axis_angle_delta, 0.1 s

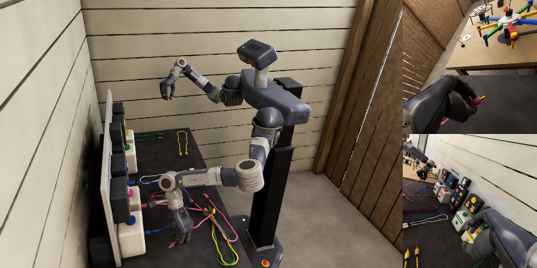R 409 -428 334, 12 33 -94, 76 58 30, 24, tips 15 27 124, 24 66 125, 6 67 126, -10 40 66, -21 39 59. L 514 432 110, 22 1 -97, 55 -83 11, 8, tips 14 -32 125, 25 -57 126, 5 -54 125, -10 -42 56, -22 -42 51. Base. Camera 619 1153 1014, -22 -83 -51, -97 25 2

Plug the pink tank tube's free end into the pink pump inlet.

right position: 0.0 0.0 0.0; gripper: 2.4; thumb: 0.0 0.0 0.0; index: 0.0 0.0 0.0; middle: 0.0 0.0 0.0; ring: 0.0 0.0 0.0; little: 0.0 0.0 0.0
left position: 3.2 -0.9 2.2; rotation: -0.39 -0.40 -0.83 9.0; gripper: 0.0; thumb: 0.3 -2.3 -0.8; index: -0.3 1.1 -0.5; middle: 0.0 1.1 -0.5; ring: 0.0 0.0 0.0; little: 0.0 0.0 0.0
base: 0.0 0.0 0.0
